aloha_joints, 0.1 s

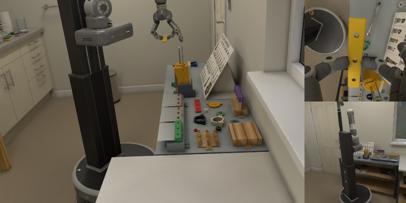R joints -71 15 -16 136 -1 33 11, 270 308 1051, 2 2 -100, 87 50 3, 21, tips 0 -23 157, 30 95 176, 0 21 160, -30 95 176. Torso joints 897. Base. Camera 1304 -1263 1457, -55 74 -39, 82 56 -10
[-1.241, 0.257, -0.280, 2.370, -0.016, 0.577, 0.189, 0.14, 0.000, -0.023, 0.157, 0.030, 0.095, 0.176, 0.000, 0.021, 0.160, -0.030, 0.095, 0.176, 0.897, 0.000, 0.000, 0.000]

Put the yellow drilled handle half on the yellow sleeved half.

[-1.161, 0.187, -0.321, 2.379, -0.077, 0.653, 0.082, 0.04, 0.000, -0.003, 0.145, 0.030, 0.094, 0.176, 0.000, -0.012, 0.138, -0.030, 0.095, 0.176, 0.897, 0.000, 0.000, 0.000]
